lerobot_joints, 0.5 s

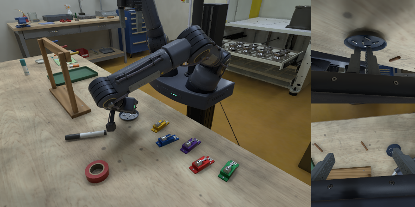R joints -40 22 5 73 -16 100 45, 377 -16 309, 0 0 -100, 0 100 0, 110. L joints 10 62 19 52 -6 103 -133, 516 145 31, -58 -41 -71, 58 -82 0, 9. Torso joints 468. Camera 843 700 434, -55 -66 -50, -77 64 -1
{"right_j1.pos": -40.2, "right_j2.pos": 21.7, "right_j3.pos": 5.3, "right_j4.pos": 73.1, "right_j5.pos": -16.1, "right_j6.pos": 99.5, "right_j7.pos": 44.7, "right_grip.pos": 100, "left_j1.pos": 10.1, "left_j2.pos": 62.4, "left_j3.pos": 19.4, "left_j4.pos": 51.9, "left_j5.pos": -6.5, "left_j6.pos": 102.6, "left_j7.pos": -132.8, "left_grip.pos": 8, "t1.pos": 467.7}

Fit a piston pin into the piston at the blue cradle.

{"right_j1.pos": -40.2, "right_j2.pos": 21.7, "right_j3.pos": 5.3, "right_j4.pos": 73.1, "right_j5.pos": -16.1, "right_j6.pos": 99.5, "right_j7.pos": 44.7, "right_grip.pos": 100, "left_j1.pos": 10.5, "left_j2.pos": 62.9, "left_j3.pos": 19.3, "left_j4.pos": 52.0, "left_j5.pos": -6.8, "left_j6.pos": 102.1, "left_j7.pos": -133.3, "left_grip.pos": 9, "t1.pos": 467.7}
